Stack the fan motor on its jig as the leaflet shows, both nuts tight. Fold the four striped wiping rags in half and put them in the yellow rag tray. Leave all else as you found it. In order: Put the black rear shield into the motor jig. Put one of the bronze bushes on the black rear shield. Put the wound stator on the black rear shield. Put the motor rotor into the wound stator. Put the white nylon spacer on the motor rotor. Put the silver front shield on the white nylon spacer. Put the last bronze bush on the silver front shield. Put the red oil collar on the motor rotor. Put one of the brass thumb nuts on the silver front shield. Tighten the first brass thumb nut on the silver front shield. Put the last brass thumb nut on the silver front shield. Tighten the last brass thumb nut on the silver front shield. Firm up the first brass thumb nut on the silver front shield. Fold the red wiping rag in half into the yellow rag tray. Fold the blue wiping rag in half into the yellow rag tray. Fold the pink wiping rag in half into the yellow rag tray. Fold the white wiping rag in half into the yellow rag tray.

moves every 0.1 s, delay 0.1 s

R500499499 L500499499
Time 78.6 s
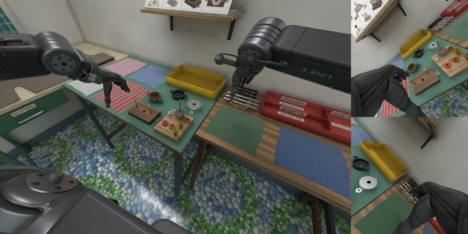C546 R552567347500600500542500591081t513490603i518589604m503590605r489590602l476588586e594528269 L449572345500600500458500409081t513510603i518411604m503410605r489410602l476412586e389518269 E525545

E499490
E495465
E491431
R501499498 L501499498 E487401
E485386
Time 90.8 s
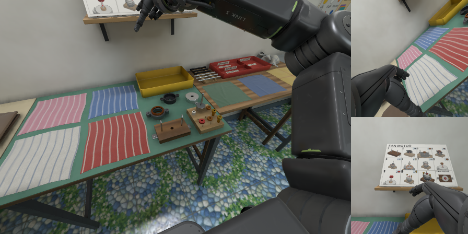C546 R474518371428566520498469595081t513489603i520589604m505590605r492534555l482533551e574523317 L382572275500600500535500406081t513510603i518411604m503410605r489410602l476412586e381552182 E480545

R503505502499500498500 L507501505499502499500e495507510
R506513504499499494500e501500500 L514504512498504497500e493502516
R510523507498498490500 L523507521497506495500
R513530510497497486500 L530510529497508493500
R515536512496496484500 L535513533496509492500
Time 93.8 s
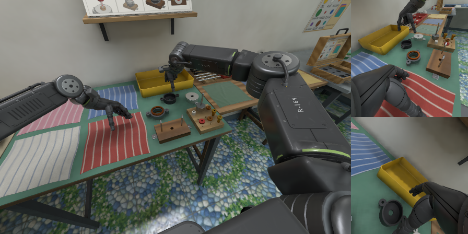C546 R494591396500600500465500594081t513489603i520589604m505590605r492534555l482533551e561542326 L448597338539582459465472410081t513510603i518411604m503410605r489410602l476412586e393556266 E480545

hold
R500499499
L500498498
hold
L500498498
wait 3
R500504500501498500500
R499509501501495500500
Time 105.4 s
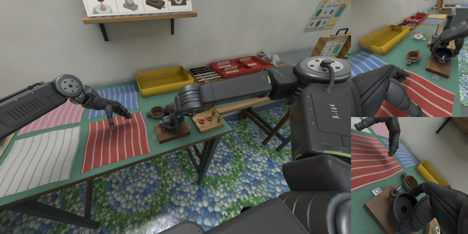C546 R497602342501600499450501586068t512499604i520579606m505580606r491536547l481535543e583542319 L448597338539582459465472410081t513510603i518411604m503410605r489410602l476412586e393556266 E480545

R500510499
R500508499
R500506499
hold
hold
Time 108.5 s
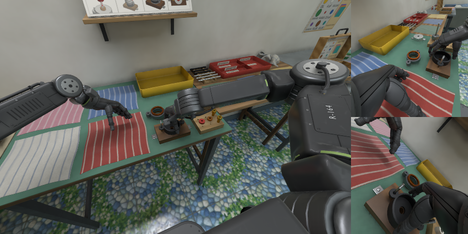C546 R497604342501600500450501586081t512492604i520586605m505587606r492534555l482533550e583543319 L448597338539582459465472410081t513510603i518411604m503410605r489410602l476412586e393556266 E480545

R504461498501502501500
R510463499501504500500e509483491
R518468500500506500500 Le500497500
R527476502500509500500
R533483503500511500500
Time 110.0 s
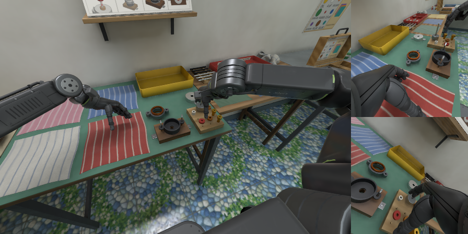C546 R528585347499600500481500598081t512492604i520586605m505587606r492534555l482533550e606543302 L448596338539582459465472410081t513510603i518411604m503410605r489410602l476412586e392555266 E480545

R505500500
hold
hold
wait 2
Ri499501500m500495500
Rt501499500i497502500m499475495
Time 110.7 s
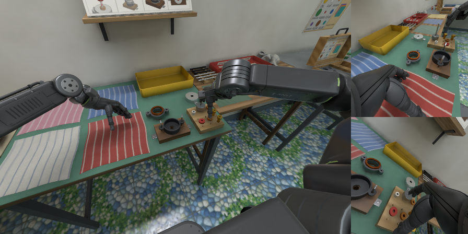C546 R531586347500600500485500599081t512492604i520586605m505587606r492534555l482533550e607544300 L448596338539582459465472410081t513510603i518411604m503410605r489410602l476412586e392555266 E480545

Rt500498500i494502499m499456477
Rt500498499i494502499m500458462
Ri497502499m499475466
Rm500491478
Rt500499500i499500500m501498491
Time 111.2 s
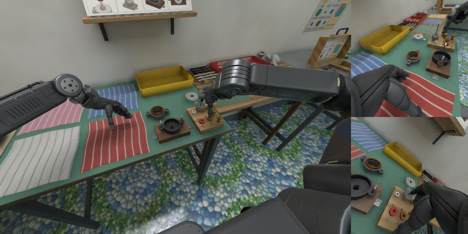C546 R531586347500600500485500599061t513490603i514589604m504539572r492534555l482533550e607544300 L448596338539583459465472410081t513510603i518411604m503410605r489410602l476412586e392555266 E480545

Rm501499495
Ri499502499
R501500499t500511501i499494501
R502501500500499500500t500512501i499488501
R504503502500498500500t500512501i500487501
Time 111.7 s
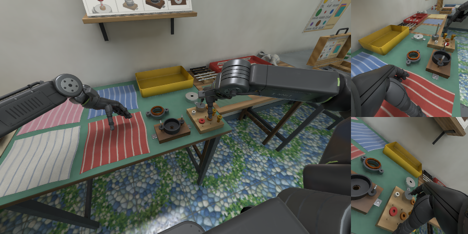C546 R531586347500600500485500599058t513491604i513586605m506537562r492534555l482533550e607544300 L448596338539582459465472410081t513510603i518411604m503410605r489410602l476412586e392555266 E480545

R506505504500497500500t500512500i500492499
R508506505500497500500t500513500i500493499
R509507505500497500500t500513500i500490500
R509507505500496500500t500502500i500498500
R509507506500496500500t501506500i501493500m500500499r500500499l500500499
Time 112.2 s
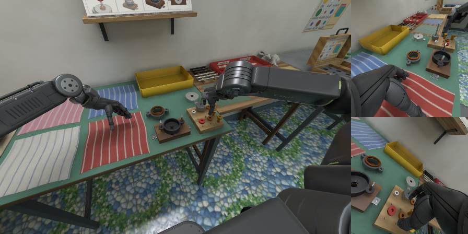C546 R533588349500600500481500598029t513511605i512570605m506537562r492534555l482533550e609545298 L448596338539582459465472410081t513510603i518411604m503410605r489410602l476412586e392555266 E480545

R509507506500496500500t500501500i500497500m499500500r500500501l501500500
R509507506501496500500t500503500i500495500r500500501
R509508505t500502500i500497500m500500501r500500501
R509508505501497500500t500508499i500491499m500500499r500500498l500500499
R508509505500497500500t500502500i500497500m501500500r500500499l499500500
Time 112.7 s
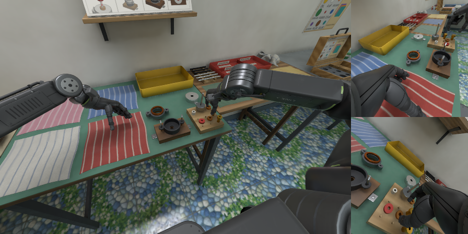C546 R536590351500600500477500597023t513515605i513564606m505536562r492534556l483533550e611548296 L448596338539582459465472410081t513510603i518411604m503410605r489410602l476412586e392555266 E480545

R507510505500497500500t500499500i500501500
R505511504500497500500m500500501r500500501l500500501
R504512502
R503512501e499499500
R502512501500499500500
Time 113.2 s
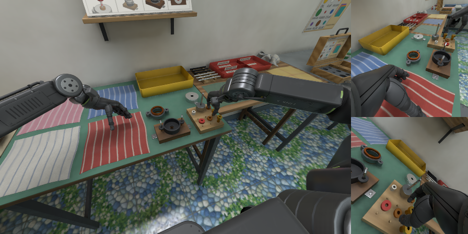C546 R539595354500600500473500596021t513516605i513562605m505536562r492534555l482533550e612550294 L448596338539583459465472410081t513510603i518411604m503410605r489410602l476412586e392555266 E480545

R501511501
R501509501500499500500
R500506500
hold
R500501499
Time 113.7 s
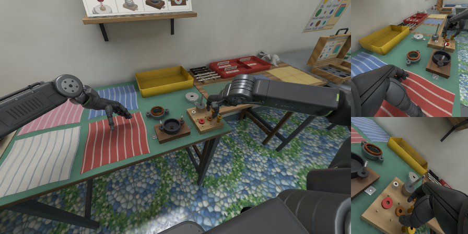C546 R540600354500600500471500596021t513516605i513563605m505536562r492534556l482533550e612550294 L448597338539583459465472410081t513510603i518411604m503410605r489410602l476412586e392555266 E480545

hold
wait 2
R500502499
R500505499
R500508499
R500511499
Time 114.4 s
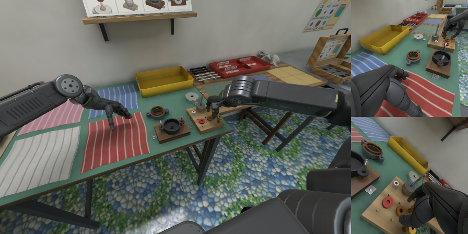C546 R540601354500600500471500596021t513516605i513563605m505536562r492534556l482533550e612550294 L448597338539583459465472410081t513510603i518411604m503410605r489410602l476412586e392555266 E480545

R500513499
R500514499
R500512499
R499509499
hold
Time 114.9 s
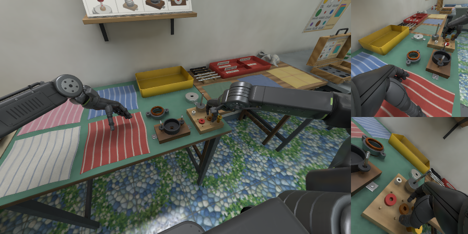C546 R540606354500600500471500596021t513516605i513563605m505536562r492534556l482533550e612551294 L448597338539583459465472410081t513510603i518411604m503410605r489410602l476412586e392555266 E480545

R500502499
R500501499
R500500499
hold
hold
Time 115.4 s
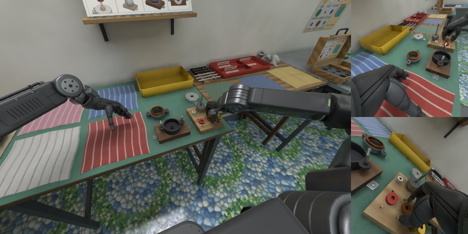C546 R540607355500600500471500596021t513516605i513563605m505536562r492534556l482533550e612551295 L448597338539583459465472410081t513510603i518411604m503410605r489410602l476412586e392555266 E480545

Rt500506500i500495500
hold
Rt500506500i500495500
Rt500505500i500495500
Rt500504500i500495500
Rt500504500i500494500
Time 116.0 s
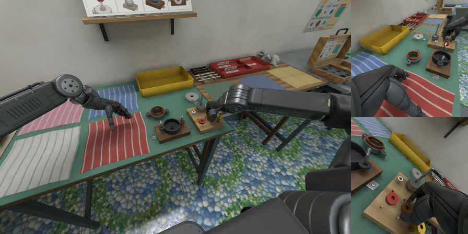C546 R540607355500600500471500596012t513522605i513557606m505536562r492534556l482533550e612551295 L448597338539583459465472410081t513510603i518411604m503410605r489410602l476412586e392555266 E480545

Rt500502499i500496499
Rt500507498i501492498m500500498r500500498l500500498
Rm500500497
Rt501510498i501492498r500500497l501500498
Rm500500497l501500498
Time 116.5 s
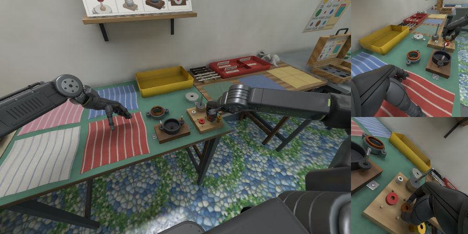C546 R540607355500600500471500596010t512523604i513555606m505537560r492534554l482533549e612551295 L448597338539582459465472410081t513510603i518411604m503410605r489410602l476412586e392555266 E480545

Rm500500497r500500498
Rt501508498i501492498r500500498l500500498
hold
Rm500500497r500500498l500500498
R500495499
R500488499
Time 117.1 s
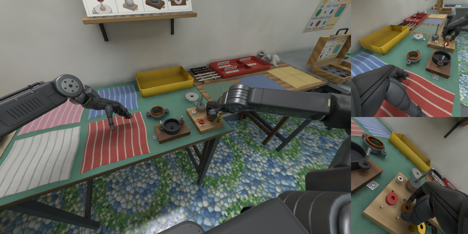C546 R540607355500600500471500596009t513524605i513555606m505537556r492534551l482533546e612551295 L448597338539583459465472410081t513510603i518411604m503410605r489410602l476412586e392555266 E480545

R499478499m500501499r500501498l500501499
R498468498500499500500
R492463497500498500500
R484464494500495500500
R476466491500493500500
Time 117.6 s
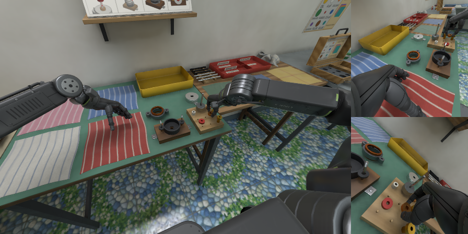C546 R539598354500600500470500596010t513524605i513555606m505538554r492534549l482534544e612550294 L448597338539583459465472410081t513510603i518411604m503410605r489410602l476412586e392555266 E480545

R470470489500491500500
R466475488500490500500
R462482488500488500500e483484519
R460488488500487500500e479483521
R458493487500487500500e477484522
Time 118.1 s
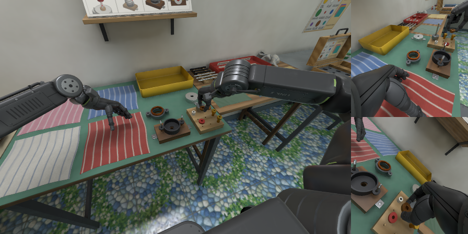C546 R527588351500600500458500591010t513524604i513555606m505538554r492534549l482534544e608545299 L448597338539583459465472410081t513510603i518411604m503410605r489410602l476412586e392555266 E480545

R457497487500487500500e476485522
R457499487500486500500
R457499487500486500500
R457499487500486501500
R459503488500487501500
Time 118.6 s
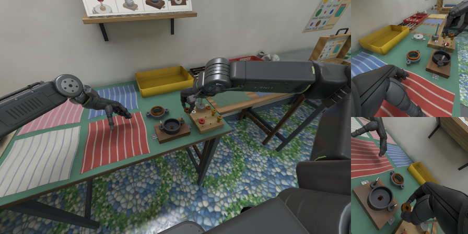C546 R511587346501600500443501582010t513524604i513555606m505538554r492534549l482534544e599539308 L448596338539583459465472410081t513510603i518411604m503410605r489410602l476412586e393555266 E480545

R462511488500488501500
R469521491500490501500
R478530493500493501500
R486533495
R493530496501497500500
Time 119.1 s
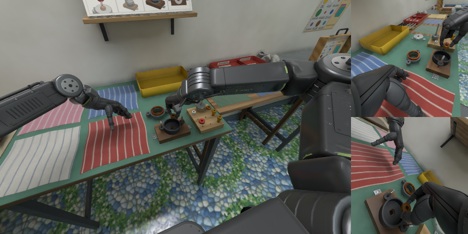C546 R498593343500600500432500573010t513524604i513555606m505538554r492534549l482534544e589539315 L448596338539583459465472410081t513510603i518411604m503410605r489410602l476412586e393555266 E480545

R497524497e494507505
R500517498
R500512499500500500500
R500509499
R500508499
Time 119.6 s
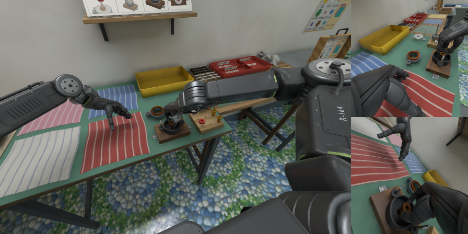C546 R497602342500600500431500572010t513524604i513555606m505538554r492534549l482534544e587542317 L448596338539583459465472410081t513510603i518411604m503410605r489410602l476412586e393555266 E480545

R500507499
R500506499t502509498r500501499l500501499
hold
hold
hold
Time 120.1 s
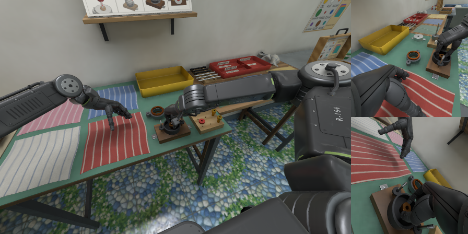C546 R497605342500600500431500572010t513524605i513555606m505538554r492535548l482535544e587543317 L448596338539582459465472410081t513510603i518411604m503410605r489410602l476412586e393555266 E480545

hold
R500501499
R501502499
R501504499
R501504498
R500504498
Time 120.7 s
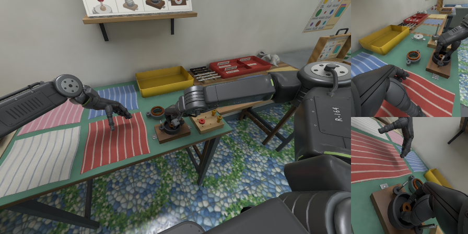C546 R497606342500600500431500572010t513524605i513555606m505538554r492535548l482535544e587544317 L448596338539582459465472410081t513510603i518411604m503410605r489410602l476412586e393555266 E480545

R500503499
R500503499
hold
hold
R500500499
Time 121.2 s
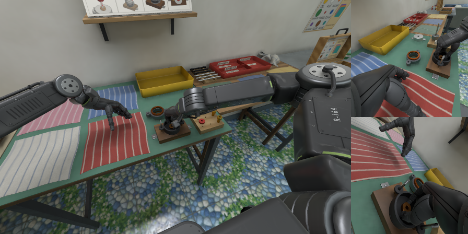C546 R497607342500600500431500572010t513524605i513555606m505538554r492535548l482535544e587545317 L448596338539582459465472410081t513510603i518411604m503410605r489410602l476412586e393555266 E480545

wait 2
Rt500504499i500496499
Rt501500500i500499500
Rt500499500i500501500
Rt500498500i500502500
Rt500498500i500502500
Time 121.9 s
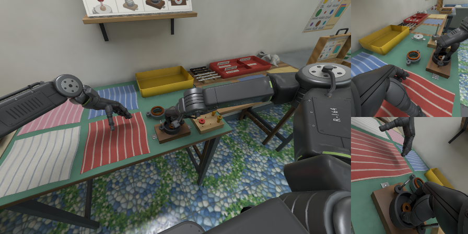C546 R497607342500600500431500572012t513522605i513556606m505538554r492535548l482535544e587545317 L448596338539582459465472410081t513510603i518411604m503410605r489410602l476412586e393555266 E480545

Ri500502500
Rm500500502r500500501l500500501
Rm500499505r500498503l500500503
Rt499500500m500499506r500499505l500498504
Rm500499504l500499503
Rm500499503r500500502
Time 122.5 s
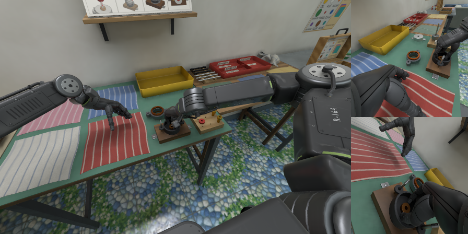C546 R497607342500600500431500572014t513520605i513558606m505536559r492534551l482534547e587545317 L448596338539582459465472410081t513510603i518411604m503410605r489410602l476412586e393555266 E480545

Rm500500502r500500502l501499502
Rl501499502
Rm500501501r500500502l501499502
Rr500500502
R500499499l500500501
R500498499m500500501
R500495499
R500493499
R500490499
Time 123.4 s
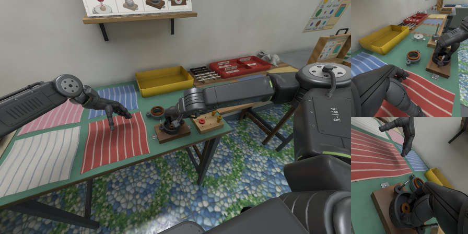C546 R497607342500600500431500572014t513520605i513558606m506536562r492534555l482533550e587545317 L448596338539582459465472410081t513510603i518411604m503410605r489410602l476412586e393555266 E480545

R500488499
R500485499
R500482499
R500477499
R500471499
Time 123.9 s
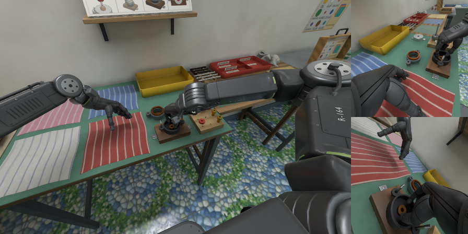C546 R497602342500600500431500572014t513520605i513558606m506536563r492534555l482533550e587543317 L448596338539582459465472410081t513510603i518411604m503410605r489410602l476412586e393555266 E480545

R496469504500502500500
R490472511500504500500
R484478519500506500500
R480484524500507500500e475487510
R478490527500508500500
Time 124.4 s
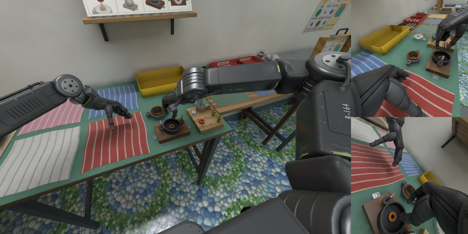C546 R495592345500600500433500574014t513521605i513558606m506536563r492534555l482533550e585538317 L448596338539583459465472410081t513510603i518411604m503410605r489410602l476412586e392555266 E480545

R478497529501508500500
R478501529501507500500
R478505530501507501500
R479505527501506501500
R483505522501505501500
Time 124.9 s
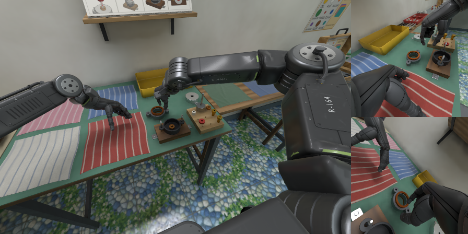C546 R486590356501600499441501580014t513521605i513558606m506536563r492534555l482533550e574536321 L448596338539583459465472410081t513510603i518411604m503410605r489410602l476412586e393555266 E480545

R488503515
R494502508501502500500
hold
hold
hold
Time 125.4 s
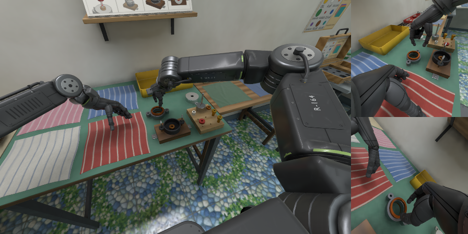C546 R482592362500600500444500583014t512521605i513558606m506536563r492534555l482533550e568537324 L448596338539583459465472410081t513510603i518411604m503410605r489410602l476412586e393555266 E480545

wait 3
Rt500497500i500504500m499500503
Rt500488501i502514501m499503517
Rt500477500i504523500m498521535
Rt500473499i506525499m499541538
Rt500479498i505518498m501549526
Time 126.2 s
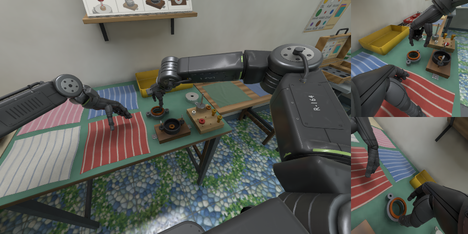C546 R482592363500600500445500583032t512511606i514571607m504539580r492534555l482533550e568537324 L448596338539582459465472410081t513510603i518411604m503410605r489410602l476412586e393555266 E480545

Rm502534509
Ri502503499m502519501
hold
hold
hold
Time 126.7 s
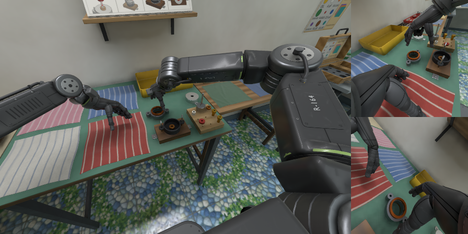C546 R482592363500600500445500583081t512490603i520587605m506589606r492534555l482533550e568537324 L448596338539582459465472410081t513510603i518411604m503410605r489410602l476412586e393555266 E480545

R499503502500499500500
R497507504500498500500
R495513508500497500500
R494517510500497500500
R494521511500497500500
R495523510500497500500
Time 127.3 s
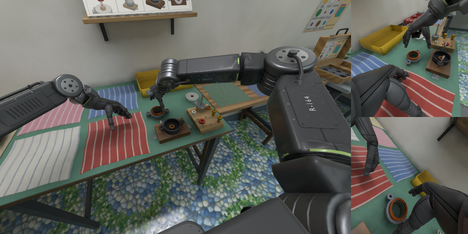C546 R480595365500600500442500582081t512490603i520587605m506590606r492534555l482533550e566539324 L448596338539583459465472410081t513510603i518411604m503410605r489410602l476412586e393555266 E480545

R496524507
R498525504
R499526501
R500526500
R500522499
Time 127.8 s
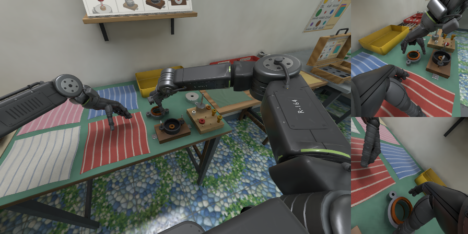C546 R479605368501600500440501580081t512490603i520587605m506590606r492534555l482533550e563544326 L448596338539583459465472410081t513510603i518411604m503410605r489410602l476412586e393555266 E480545

R500517499
R500511499
hold
hold
hold
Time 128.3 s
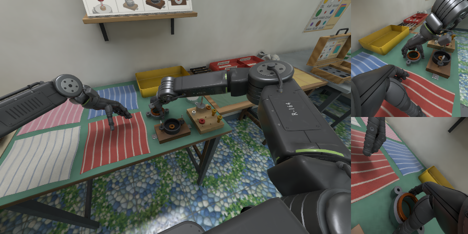C546 R479611368500600500440500580081t512490603i520587605m506590606r492534555l482533550e562547326 L448596338539582459465472410081t513510603i518411604m503410605r489410602l476412586e393555265 E480545

hold
Rt500507501i500498500m500497499
Rt500509501i500496500m500495499
Ri500496500m500496500
Rt500506500i500503499m500494500
Rt500501501m500494501
